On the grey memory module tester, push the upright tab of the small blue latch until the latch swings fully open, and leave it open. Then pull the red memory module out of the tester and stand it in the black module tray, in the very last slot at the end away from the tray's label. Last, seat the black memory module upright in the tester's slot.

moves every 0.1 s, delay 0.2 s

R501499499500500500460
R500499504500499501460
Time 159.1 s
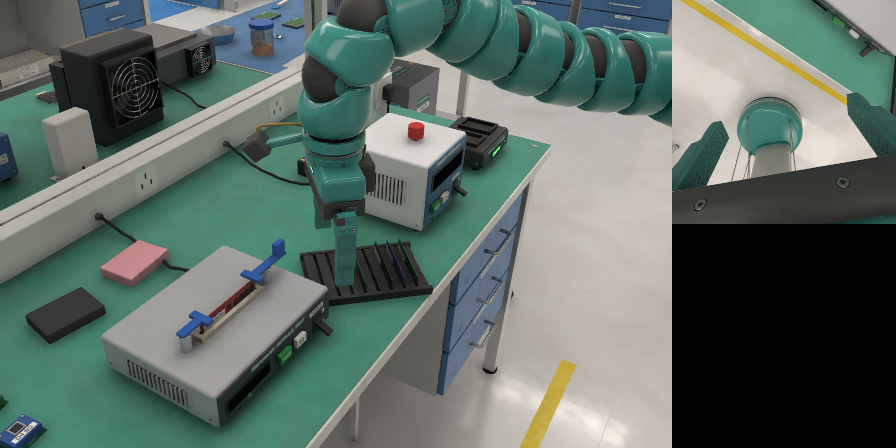C533 R498619412500600500478500598110e547561435

R497501511501497501460
R493503522502494501460
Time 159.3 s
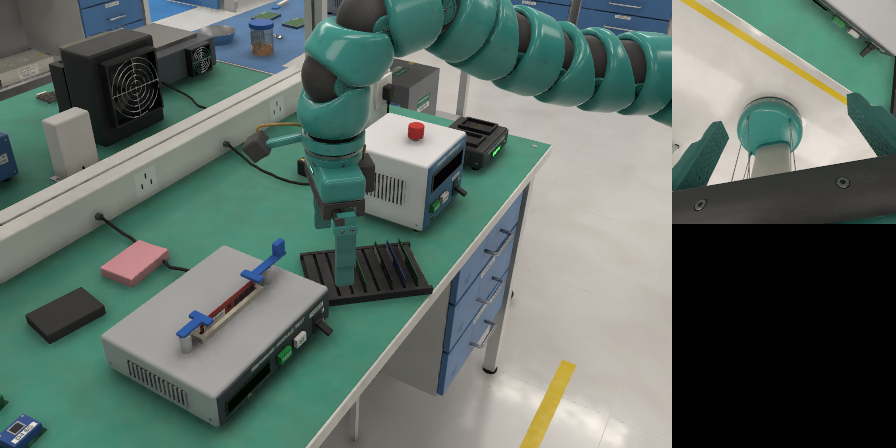C533 R498619412500600500478500598110e547561435

R488505532503490502460
R485506541504487503460
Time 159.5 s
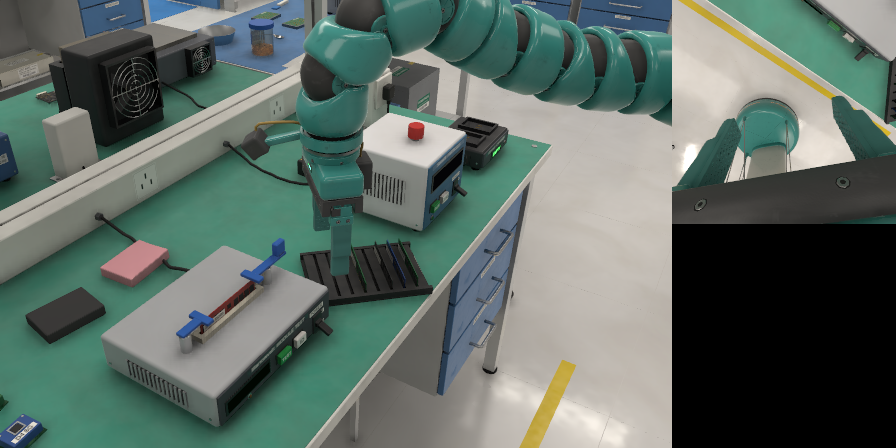C533 R496620417499600501474499596067e547561438

R484507546505486503460
R483507547505486504473
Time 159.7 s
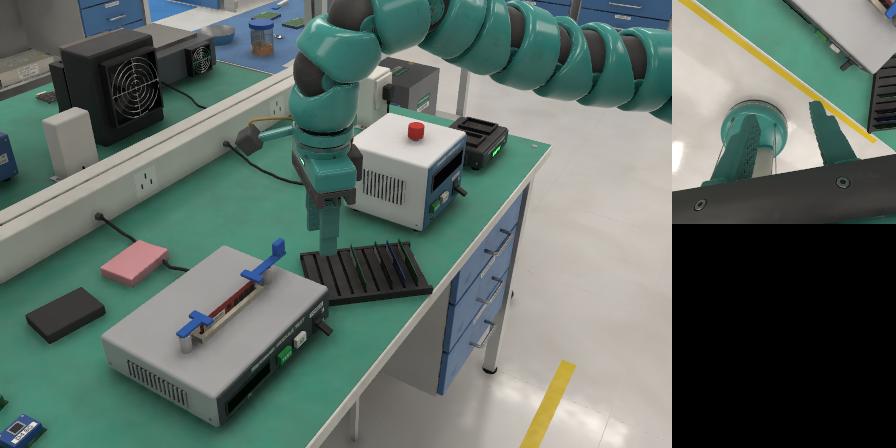C533 R493621424498600503467497594036e546561439

R483507547504486504500
R482507548504486504500
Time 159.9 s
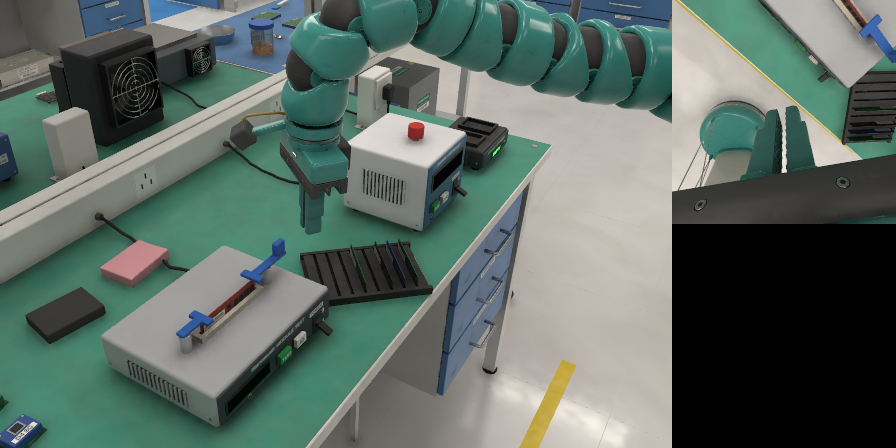C533 R488623436495600506456492589000e546562445

R482508548505486504500
R482507548505486504500
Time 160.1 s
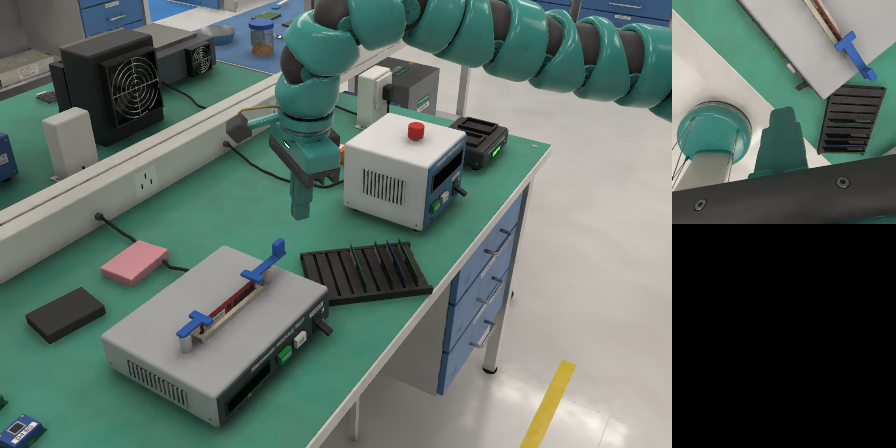C533 R485625444492599507449490585000e545562447

R482507547505486504500
R483507547505486504500
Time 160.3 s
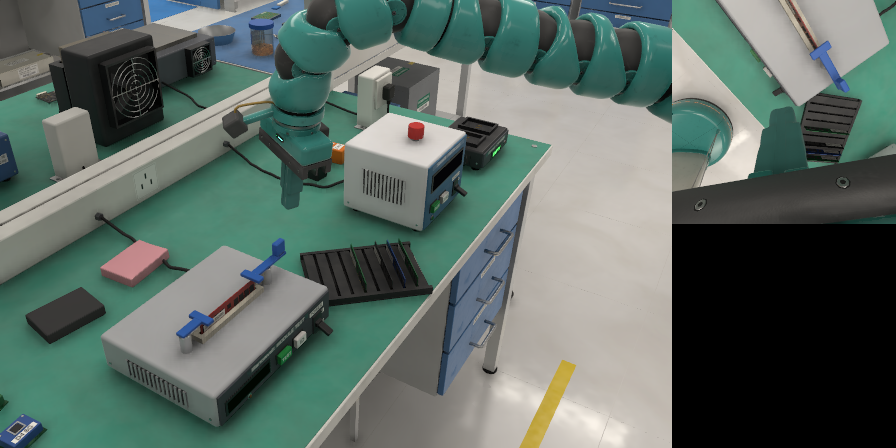C533 R481627454489599510441486579000e544562451

R482506547505485504500
R483506546505486504500
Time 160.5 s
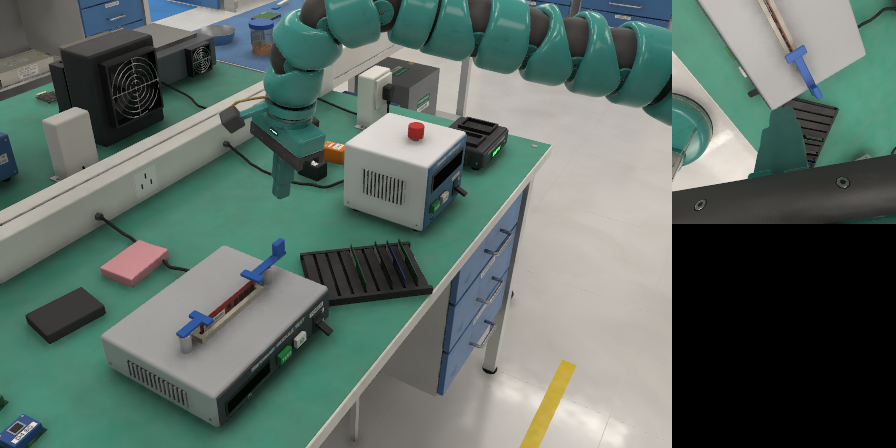C533 R477628465486598511433482572000e542562455

R483506543505487504500
R487505535504489503500
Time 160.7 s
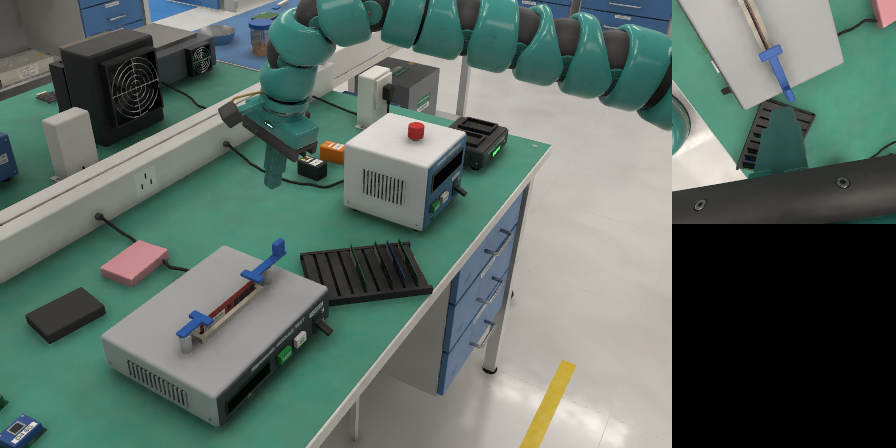C533 R473630475483598512426479564000e540563459

R492504524503493503500
R496502513502496502500
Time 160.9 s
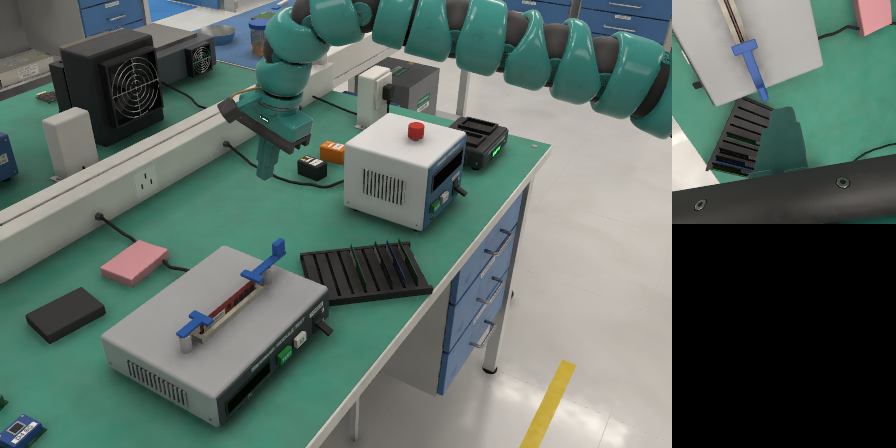C533 R469631484479597513421475557000e538565463

Re497524501
R500498499
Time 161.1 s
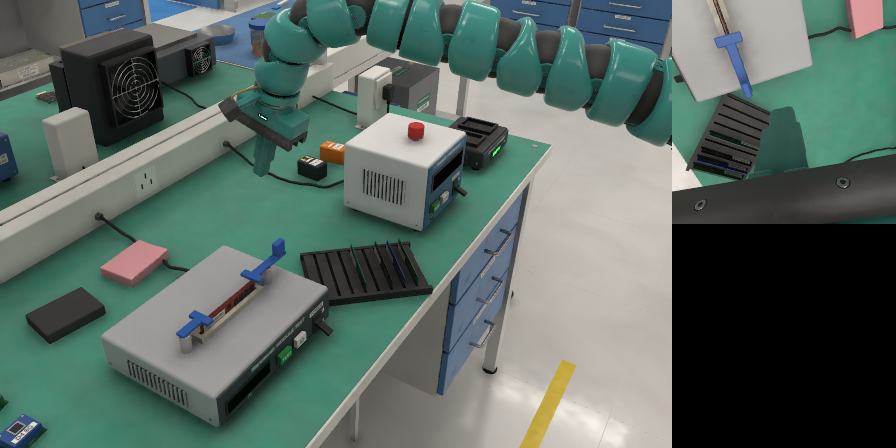C533 R468633488477596514419474553000e537568465

hold
hold
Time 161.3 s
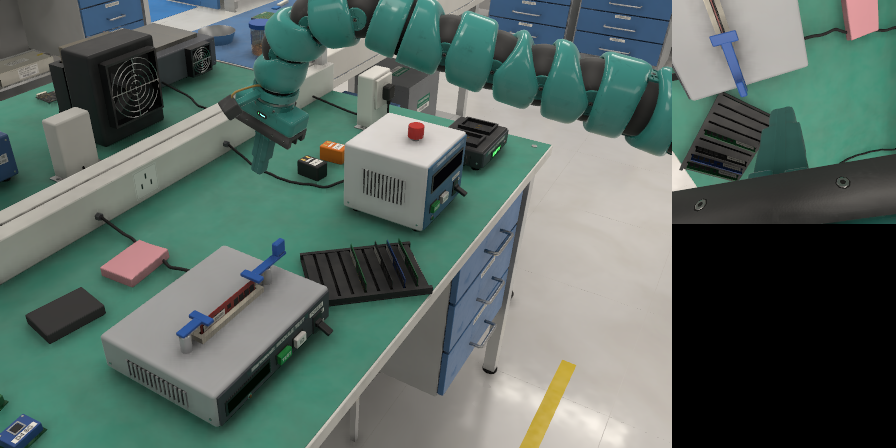C533 R468632489477596514419473552000e537571466

hold
hold
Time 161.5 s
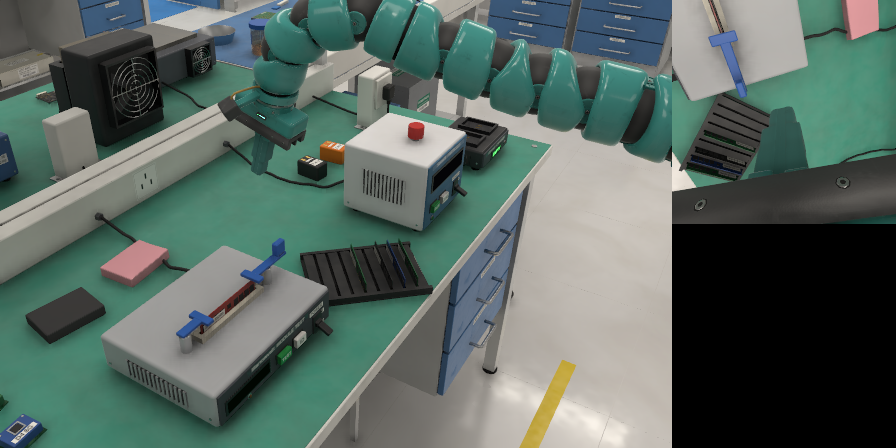C533 R467633489477596514419473552000e536573465

hold
R503498499501500500500
hold
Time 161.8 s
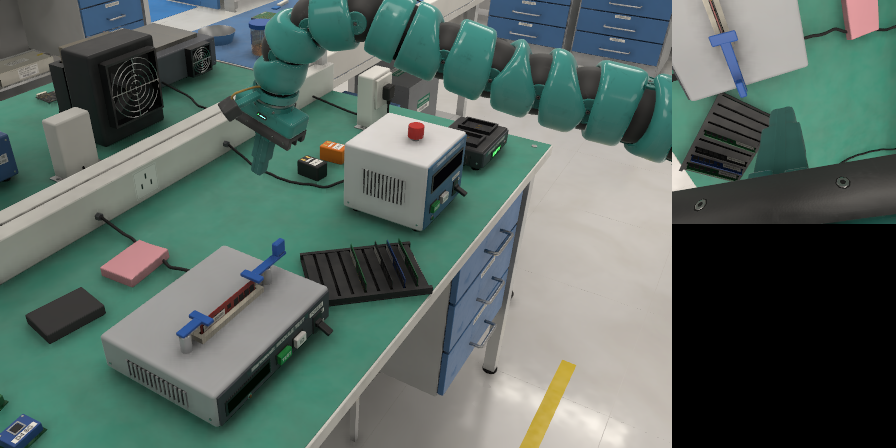C533 R467633489477596514419473552000e536573465

hold
hold
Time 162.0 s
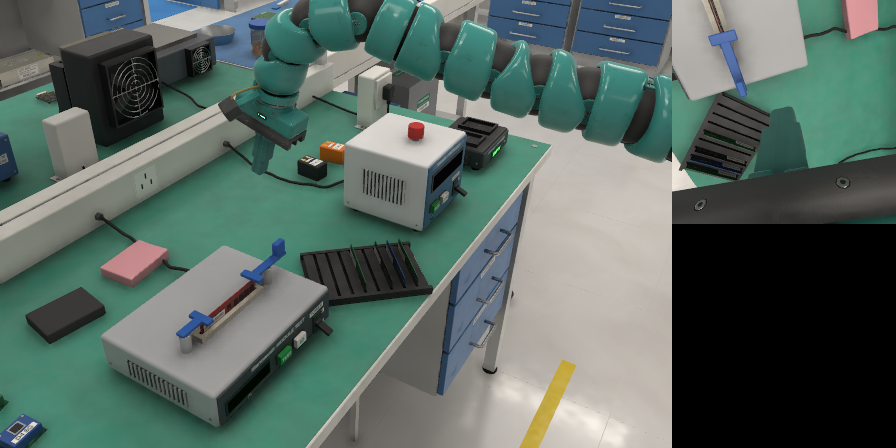C533 R467632489477596515419472552000e536574465

hold
R503503498e499505500
R503510498e499511500
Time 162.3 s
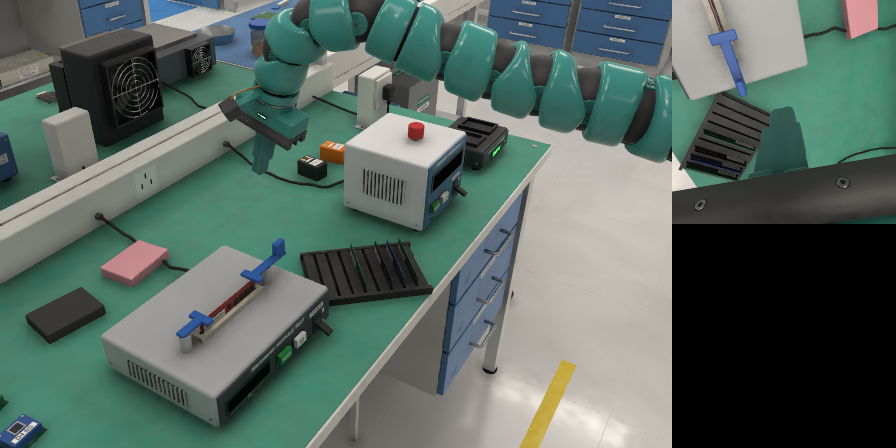C533 R467632489477596515419472552000e537574465

R502518499e500516501
R501523500e499521501
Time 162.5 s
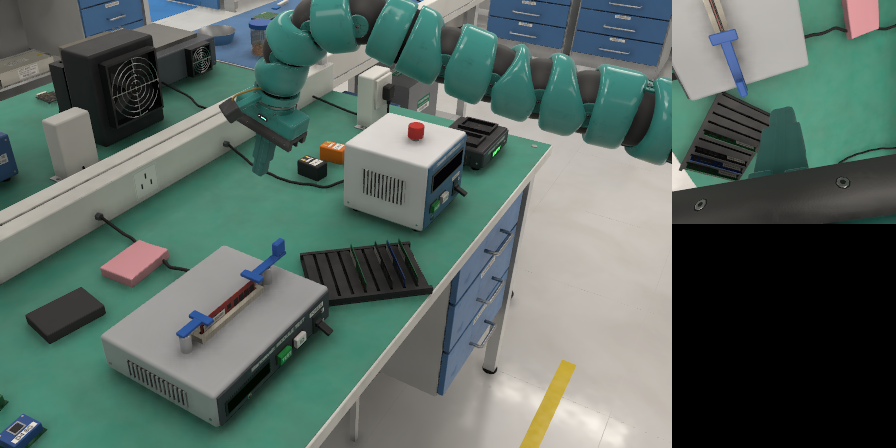C533 R468634488477596515419472552000e537575465

R502525500e499525501
R502521499e500522501
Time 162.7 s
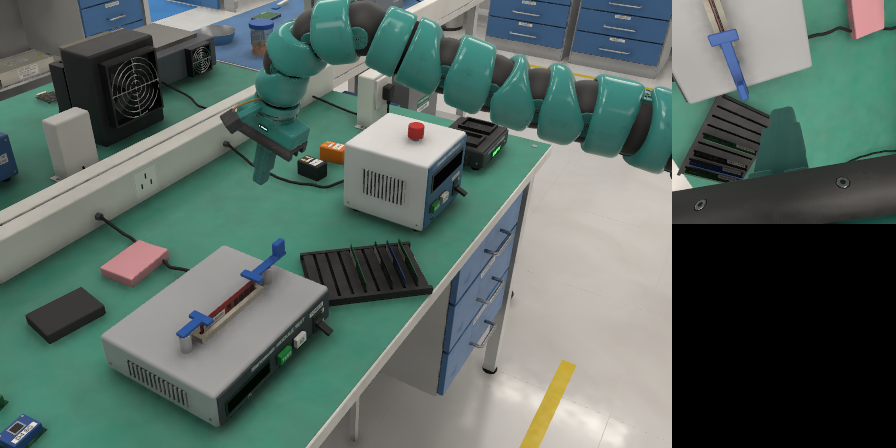C533 R468638488477596515419472552000e537579465

R502520499e499520500
R502521499e499520500
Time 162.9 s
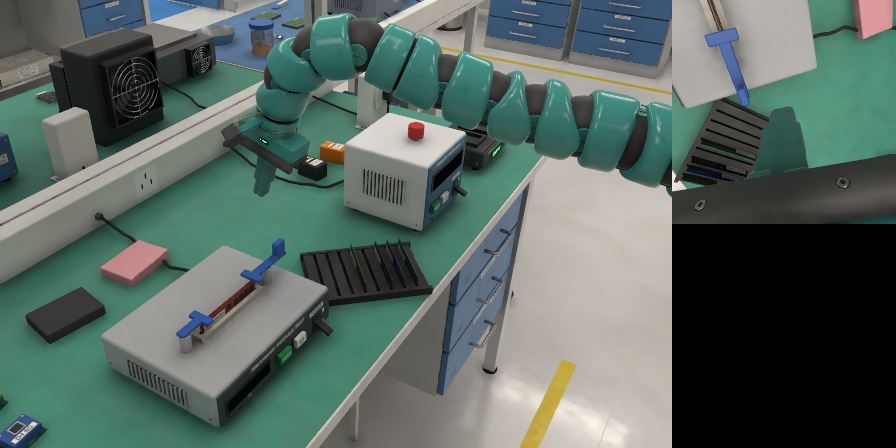C533 R468644489477596515419472552000e537584465

R502521499e499520500
R502521499e499521500
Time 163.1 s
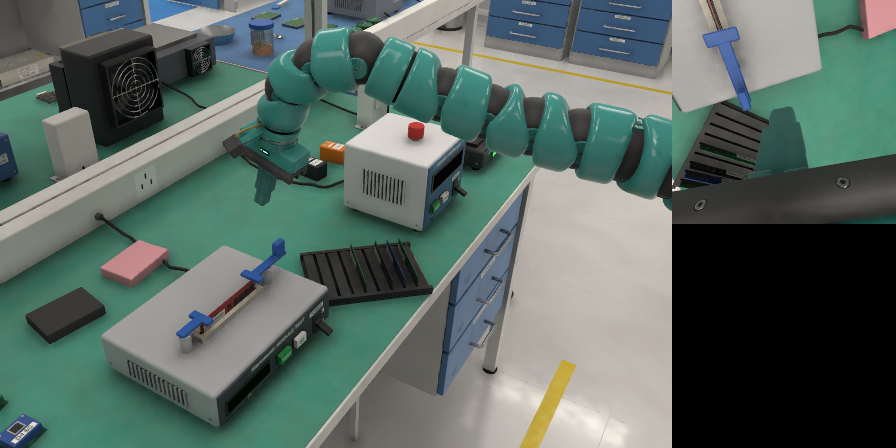C533 R468648489477596515419472552000e537589465

R502521499e499521500
R501518499e499518500
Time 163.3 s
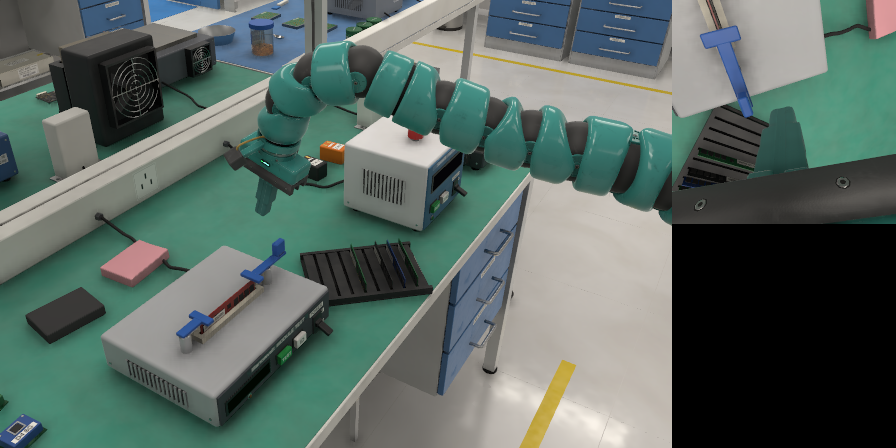C533 R468654489477596515419472552000e537596465

R501511499e499512500
R502503499e499504500
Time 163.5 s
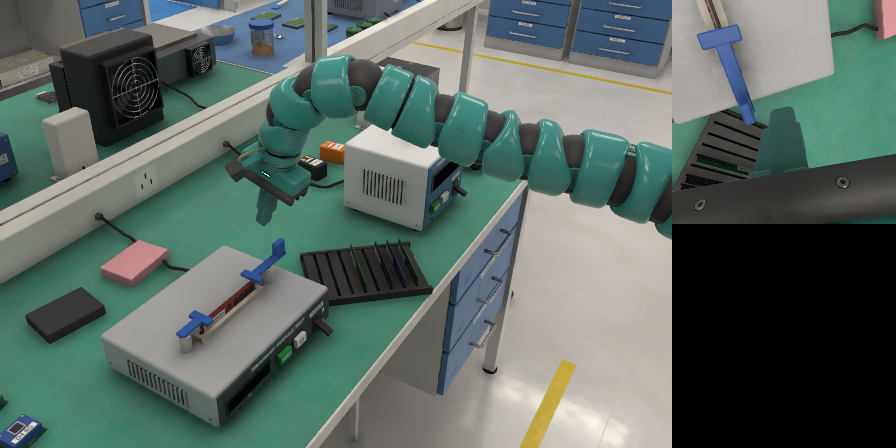C533 R468658488477596515419472552000e537599465

Re499499500
Re498497500
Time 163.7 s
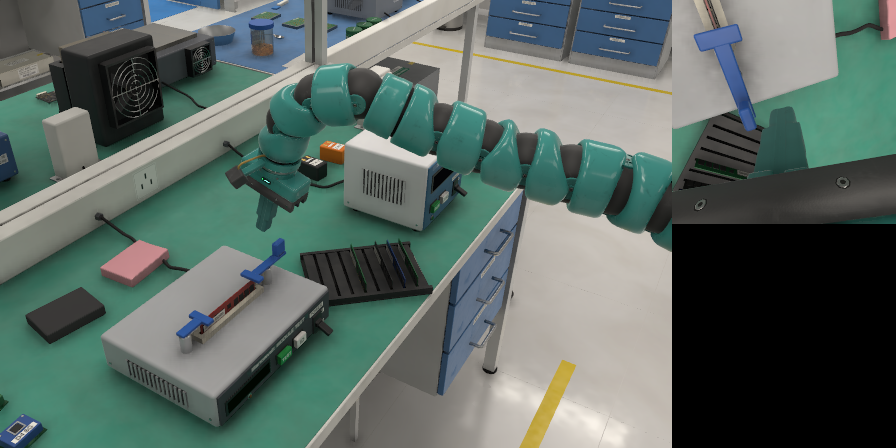C533 R468660488477596515419472552000e537602465

hold
hold
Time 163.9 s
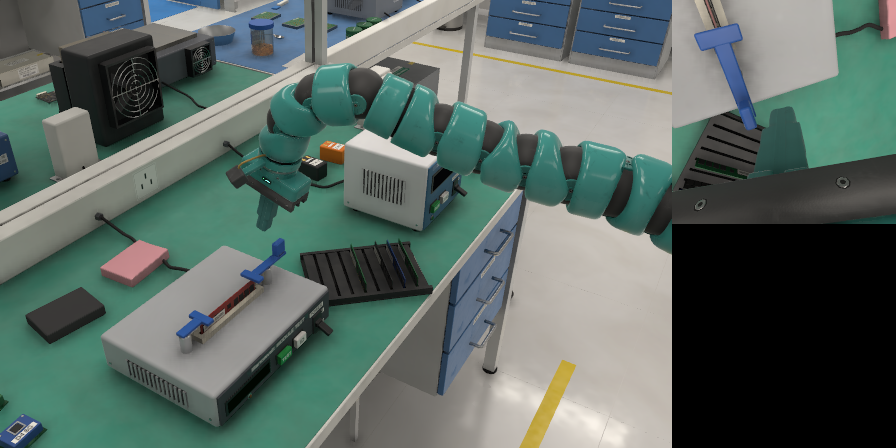C533 R468660489477596515419472552000e537602465

R501508499
R501515499
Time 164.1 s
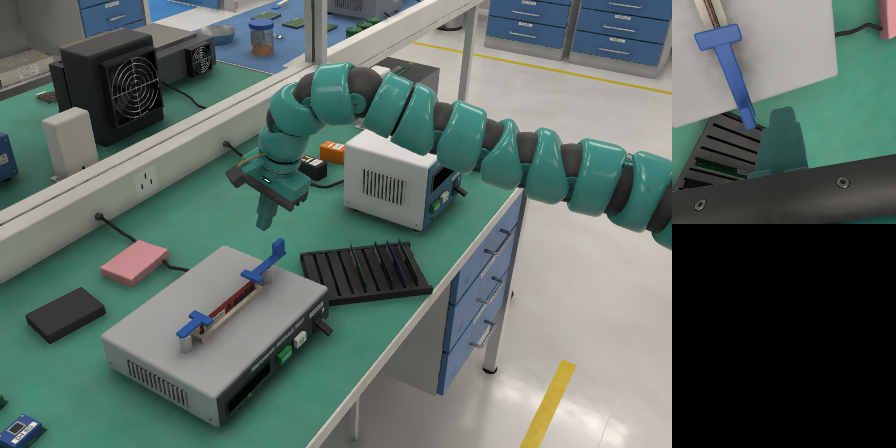C533 R468660488477596515419473552000e537602465

R501519498
R503519498
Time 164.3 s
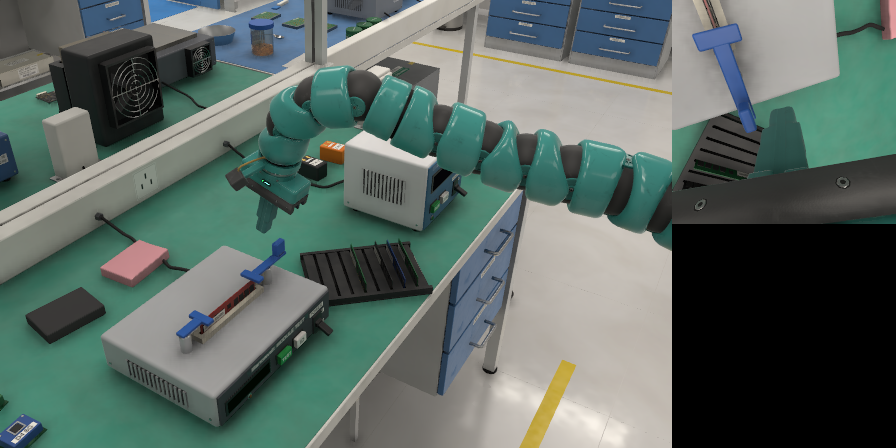C533 R468662489477596515419472552000e537603465

R509513497
R514504495e513514505
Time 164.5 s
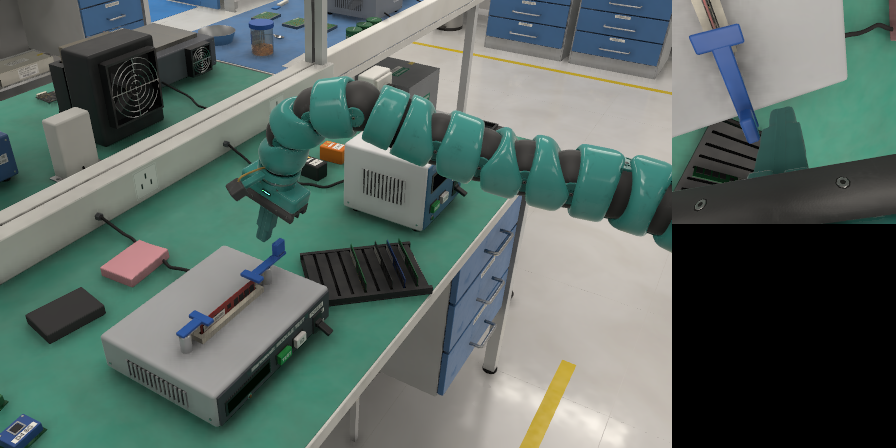C533 R467666488477596515419473552000e536606465

R517500493e517502507
R518500492
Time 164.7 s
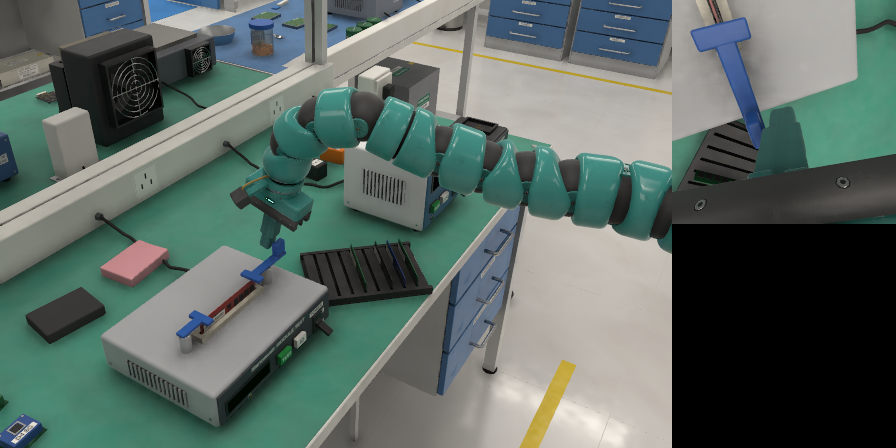C533 R470669488477596515419472552000e538611465

R517500489e514505501
R514499486e512501500
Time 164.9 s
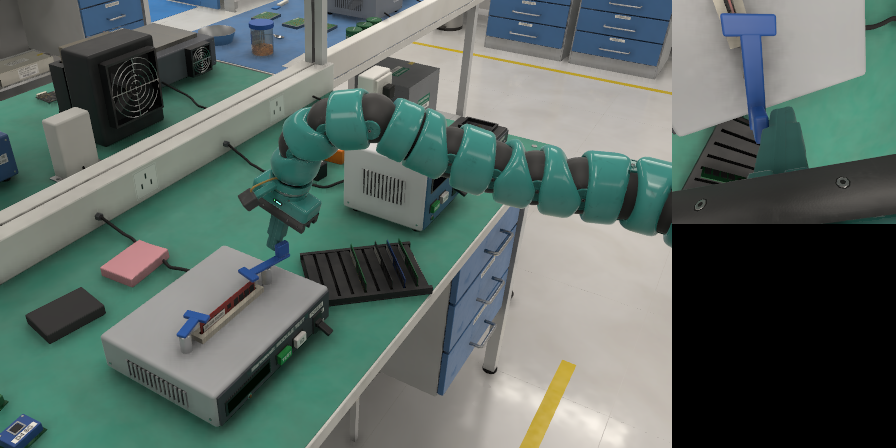C533 R473669486477596515419472552000e542612466

R511498485e510493498
R508498483e507495498
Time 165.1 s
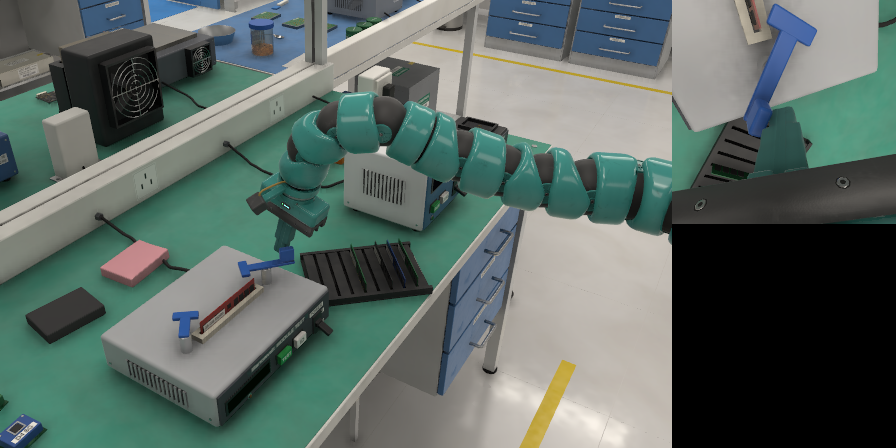C533 R476669484477596515419472552000e545613466

R505500484
R502499486
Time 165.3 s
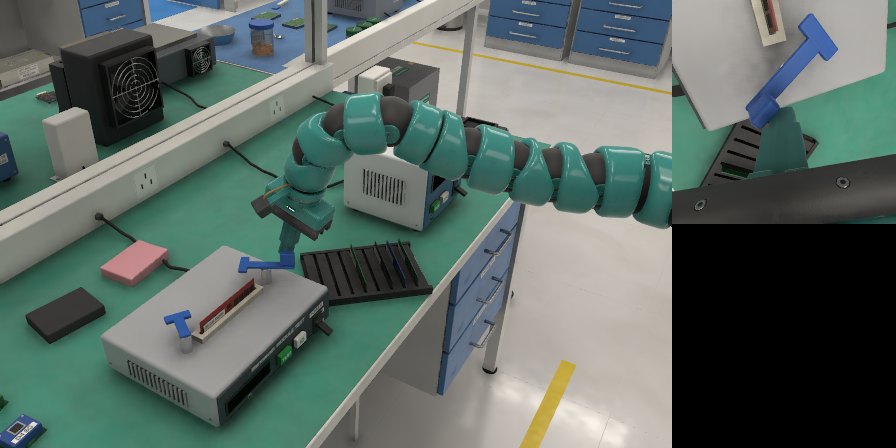C533 R478669481477596515419472552000e548612466

R502499488
R502499490
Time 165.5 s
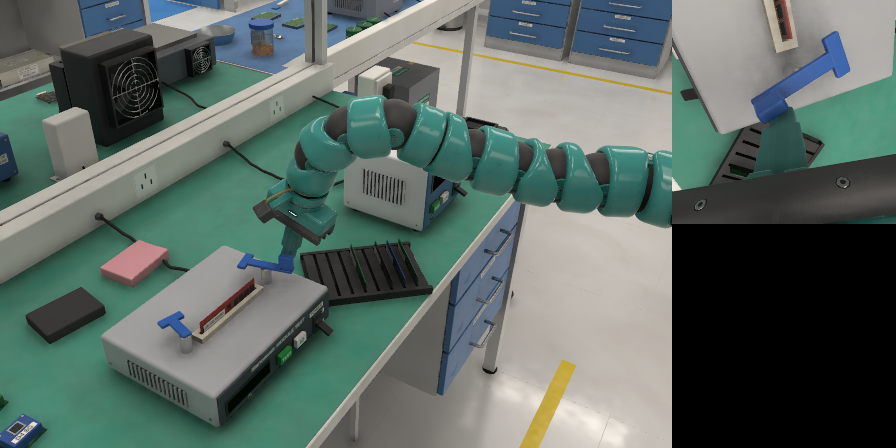C533 R478669478477596515419472552000e549612464

R502499494
R501499497
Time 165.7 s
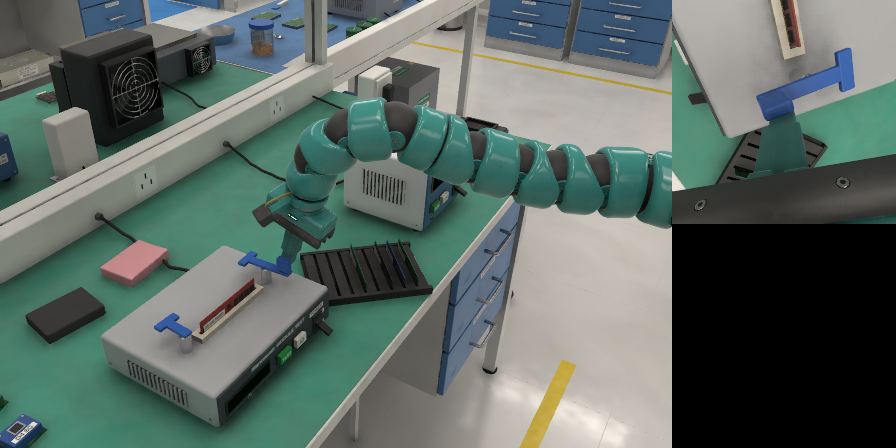C533 R479669475477596515419472552000e549612463

hold
hold
R502492500500500500528
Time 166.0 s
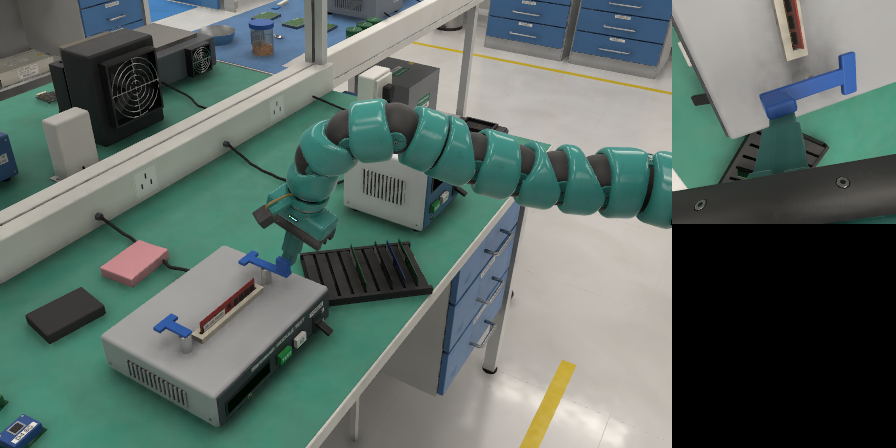C533 R479669475477596515419472552000e549612462

R503485501
R500477499
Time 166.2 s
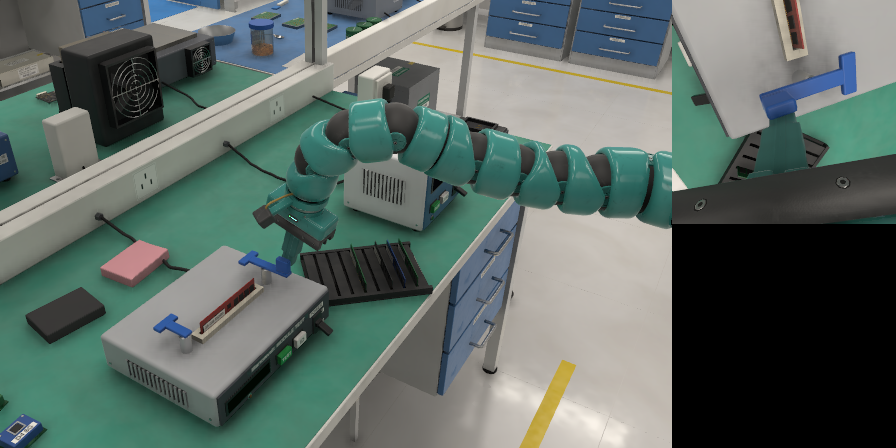C533 R479669475477596515419473552000e549612462

R495475494
R485483484
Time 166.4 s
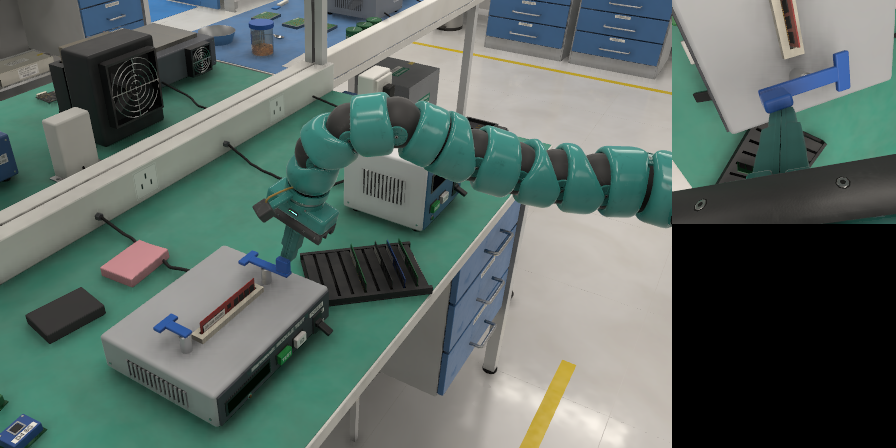C533 R479665475477596515419472552010e549611462

R478494476500499501500
R477503475
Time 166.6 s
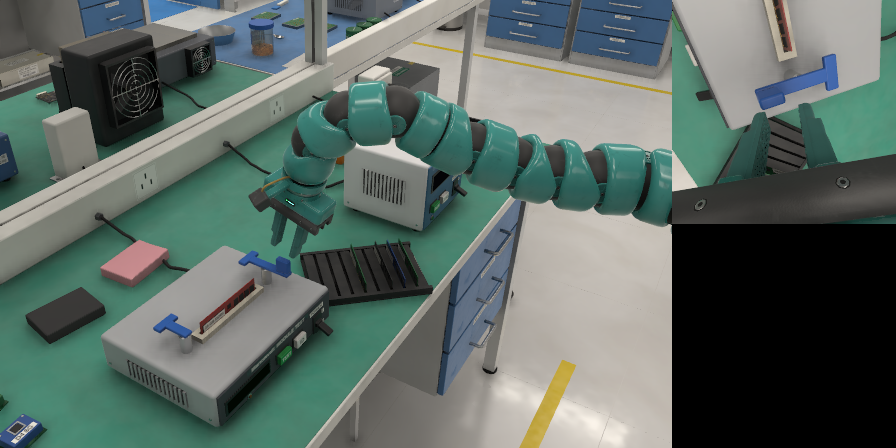C533 R477660473477596515419473552028e547608462

R480507478
R484511481e483501483
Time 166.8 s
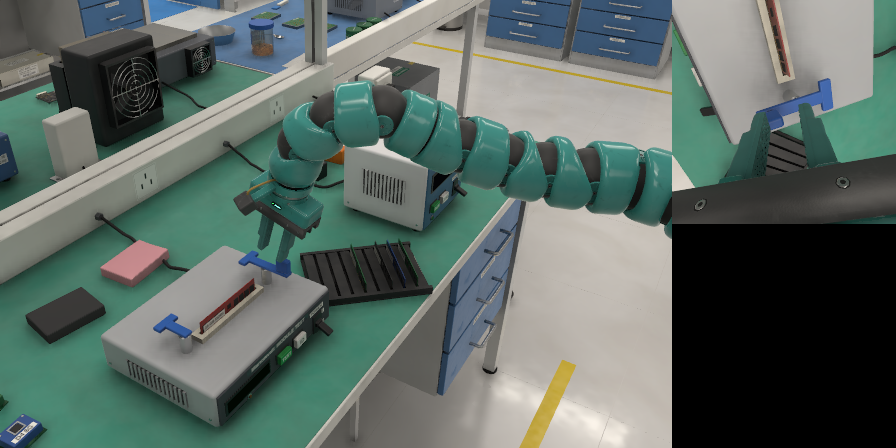C533 R472660468476596515419472551028e543605458

R486512483e484510484
R487513485
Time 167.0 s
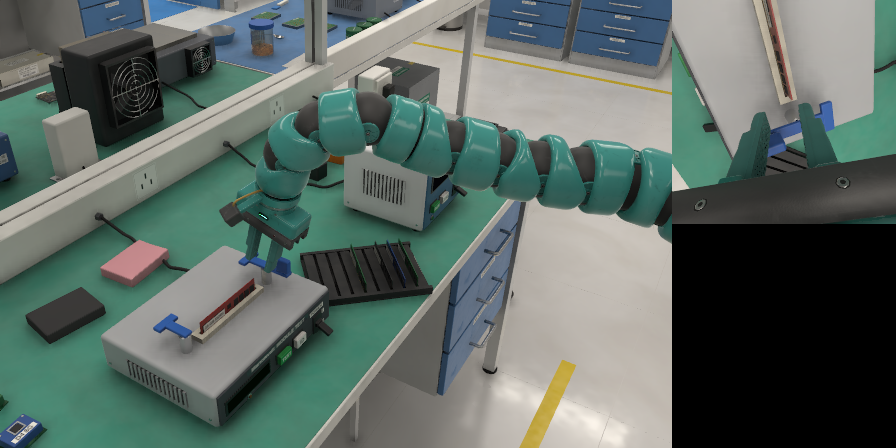C533 R467662464477596515419472551028e539604454

R487513486
R490513487
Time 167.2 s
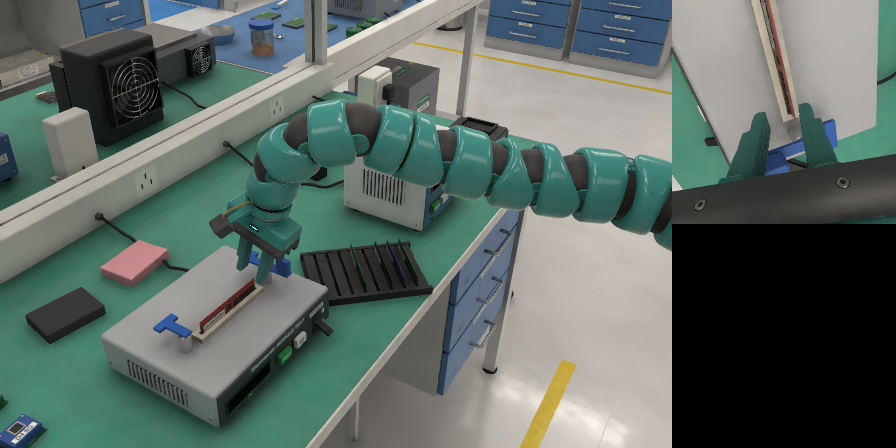C533 R464665461476596515419472551028e536606451

R492509489
R496504494
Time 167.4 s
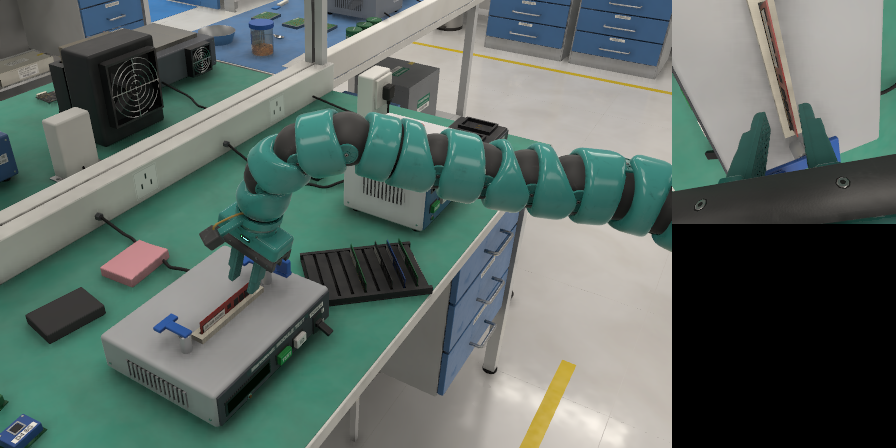C533 R461668458477596515419473551028e533606448

R500501497
hold
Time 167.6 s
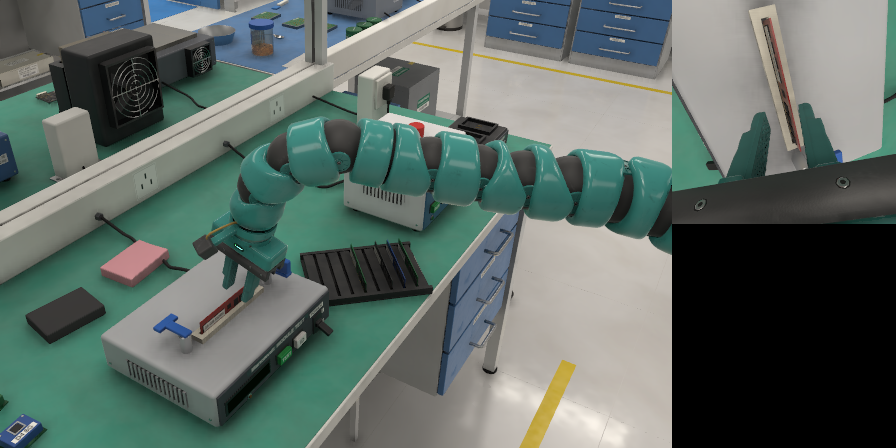C533 R459670456476596515419472551028e531606445

hold
R500503501500501500500
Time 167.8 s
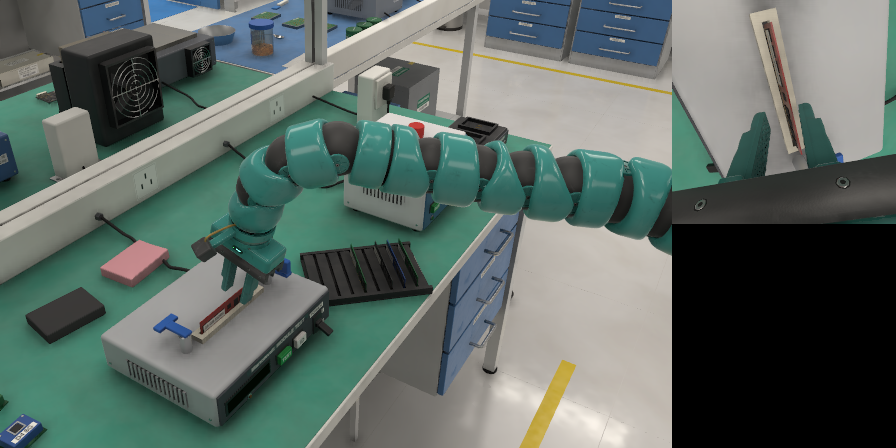C533 R459670456476596515419472551028e531606445

R499508501e495516498
R499509501
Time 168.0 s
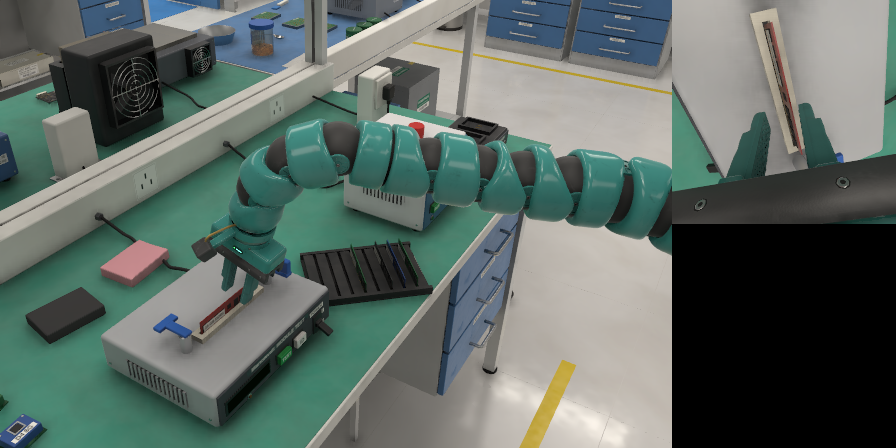C533 R459671456476596515419472551028e531606444

R499510501
R499507501500500500500
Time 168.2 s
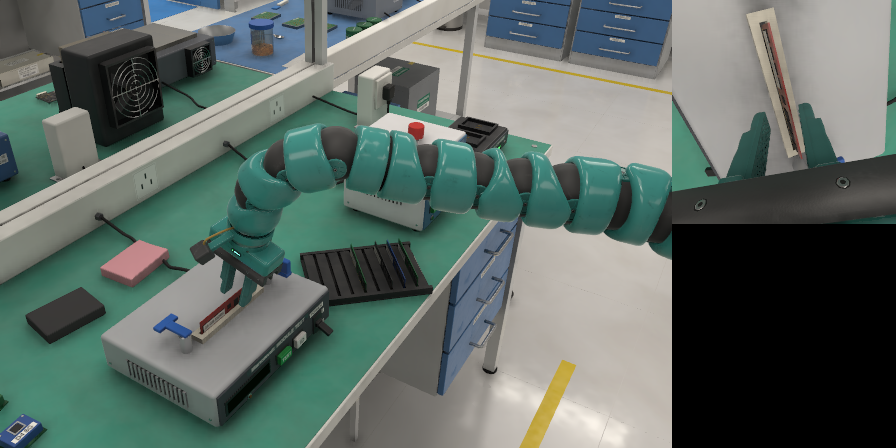C533 R459673456476596515419472552028e530608444

R500506499
R501503500
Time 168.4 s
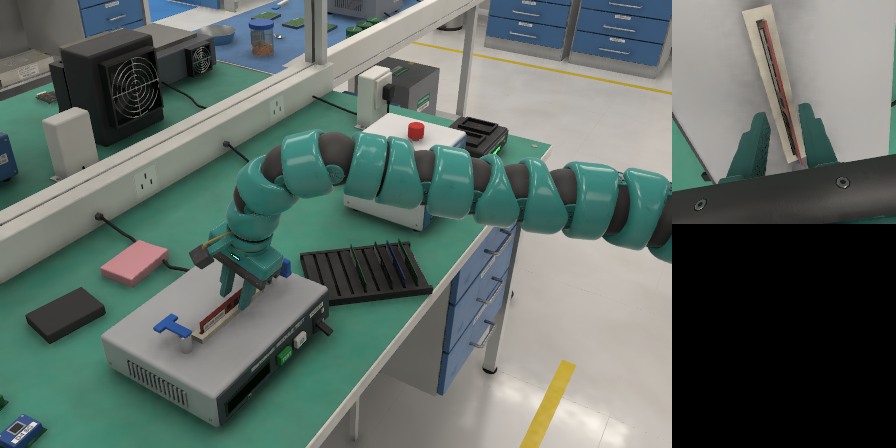C533 R458675457477596515419472552028e529610444

hold
hold
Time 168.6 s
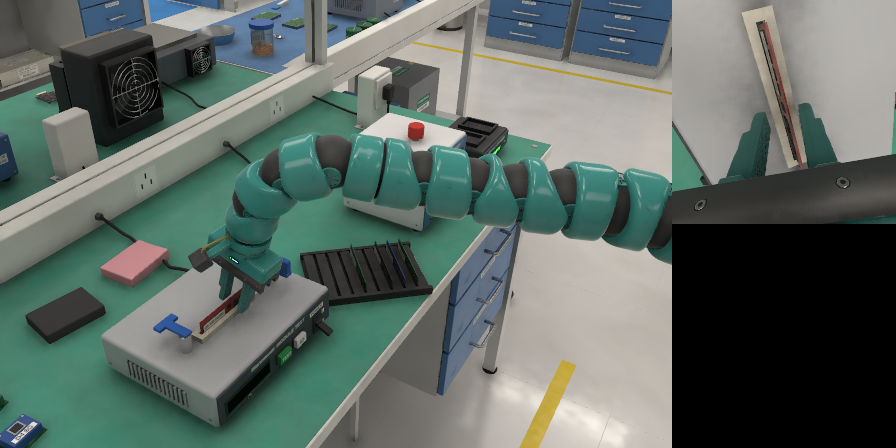C533 R458676457477596515419473552028e529610444

hold
R502499499500500500472
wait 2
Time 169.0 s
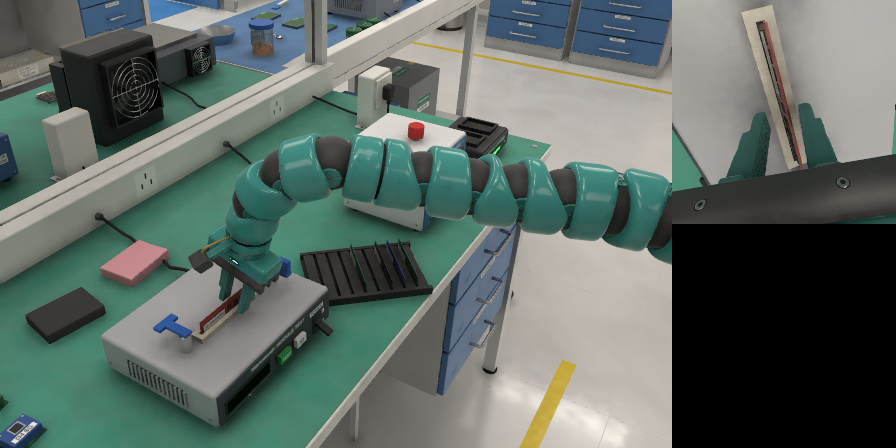C533 R458676457477596515419473552028e528610444

hold
hold
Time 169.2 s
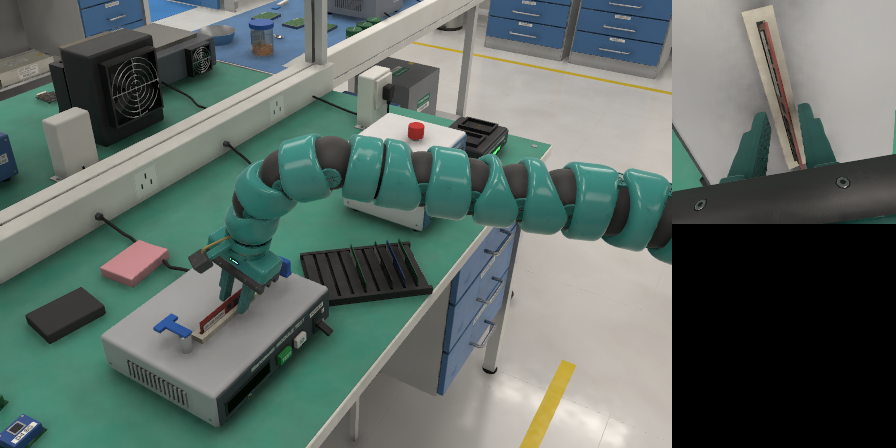C533 R458676457477596515419473552016e528610443

hold
R502496499
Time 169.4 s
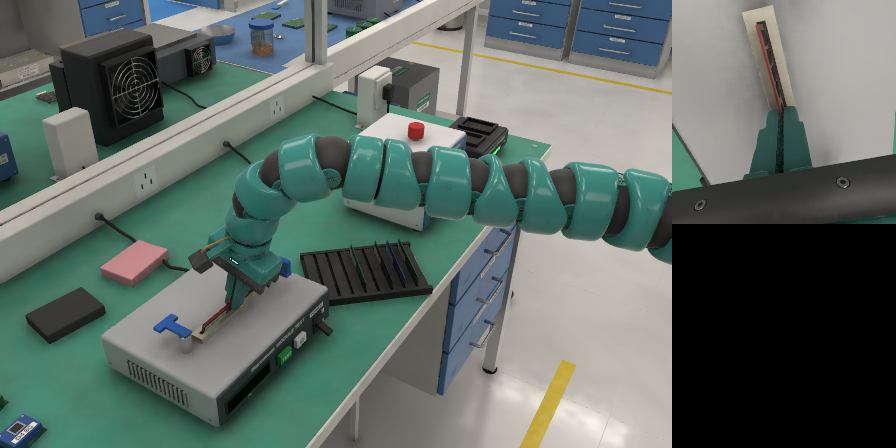C533 R458676457477596515419473552003e528610443

R502491499
R504483498
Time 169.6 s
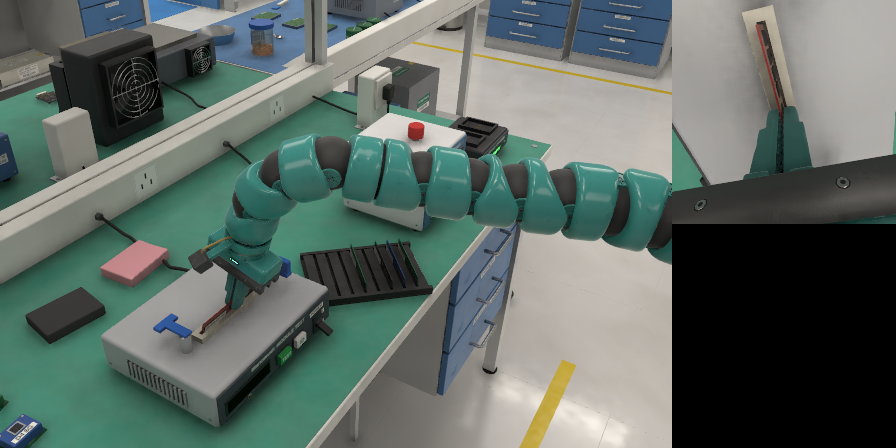C533 R458676457477596515419473552003e528610443

R507475496
R510468497500499500500
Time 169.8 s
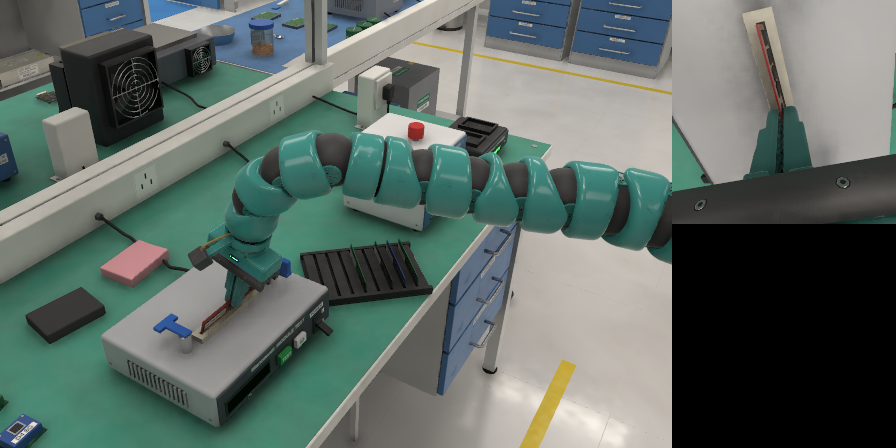C533 R458674457477596515419473552003e529609443

R513464498500498499500
R520468506499495498500
